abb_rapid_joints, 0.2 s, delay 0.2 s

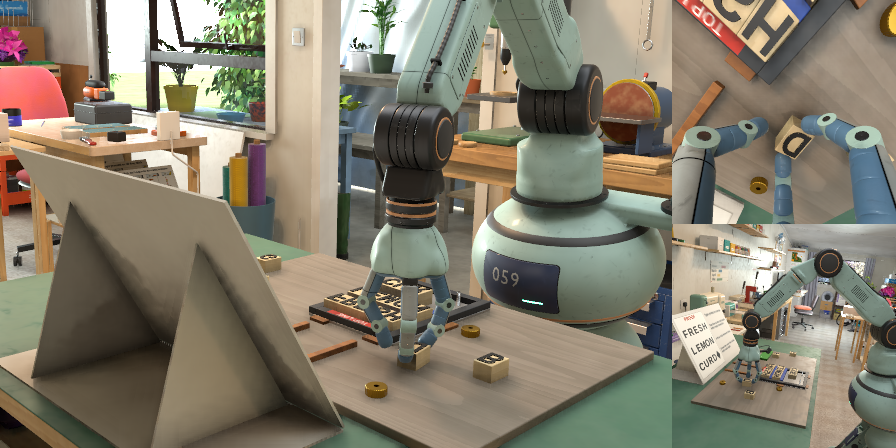R joints -13 40 93 -3 41 -87, 518 125 39, 0 0 -100, -21 98 0, 39, tips 0 -26 146, 25 13 146, -24 13 146. Torso joints 290. Base. Camera 1264 735 412, -69 -68 -23, -70 71 2
MoveAbsJ [-13.2,39.9,92.7,-2.5,40.7,-87.4], vmax, fine, tool0;
g_MoveTo 38.6;
Set_thumb [0.0,-26.1,145.5];
Set_index [24.7,13.4,145.9];
Set_middle [-24.5,12.9,146.0];
Set_torso [290.4];
Set_base [0.0,0.0,0.0];

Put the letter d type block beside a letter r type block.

MoveAbsJ [-13.2,36.6,93.1,-2.4,43.5,-83.5], vmax, fine, tool0;
g_MoveTo 23.0;
Set_thumb [0.0,-25.6,145.4];
Set_index [21.8,12.7,145.2];
Set_middle [-22.5,12.8,145.4];
